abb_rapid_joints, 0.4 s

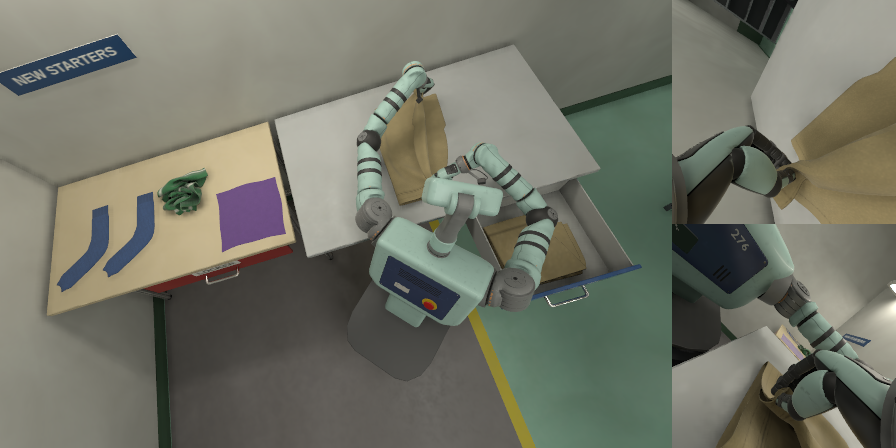R joints 94 24 -52 88 149 -87 -33, 410 129 854, -29 28 -92, -65 64 40, 0, tips 8 40 101, 18 45 104, 3 51 107. L joints 92 59 -35 57 90 -91 4, 760 372 878, 7 32 -95, -88 47 10, 0, tips 12 -38 102, 14 -50 105, 3 -48 104. Torso joints 79. Base. Camera -200 -12 1986, 24 31 -92, 54 -83 -14
T_ROB_R: MoveAbsJ [93.8,24.3,-52.5,88.2,148.7,-87.0,-32.8], vmax, fine, tool0;
T_ROB_R: g_MoveTo 0.0;
T_ROB_R: Set_thumb [7.9,39.5,101.2];
T_ROB_R: Set_index [18.3,45.0,104.4];
T_ROB_R: Set_middle [3.1,50.7,107.2];
T_ROB_L: MoveAbsJ [91.8,58.7,-35.0,56.9,90.1,-91.0,4.4], vmax, fine, tool0;
T_ROB_L: g_MoveTo 0.0;
T_ROB_L: Set_thumb [11.7,-37.6,101.9];
T_ROB_L: Set_index [14.0,-49.6,104.5];
T_ROB_L: Set_middle [2.5,-48.1,103.9];
Set_torso [79.3];
Set_base [0.0,0.0,0.0];

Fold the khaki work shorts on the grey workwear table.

T_ROB_R: MoveAbsJ [93.2,24.3,-52.5,88.0,148.6,-87.3,-33.4], vmax, fine, tool0;
T_ROB_R: Set_thumb [16.2,61.3,89.2];
T_ROB_R: Set_index [16.3,28.7,96.3];
T_ROB_R: Set_middle [3.6,35.7,99.1];
T_ROB_L: MoveAbsJ [91.5,57.5,-35.6,55.8,89.0,-90.1,4.3], vmax, fine, tool0;
T_ROB_L: Set_thumb [16.5,-58.9,90.3];
T_ROB_L: Set_index [16.8,-32.1,97.2];
T_ROB_L: Set_middle [3.9,-41.3,100.3];
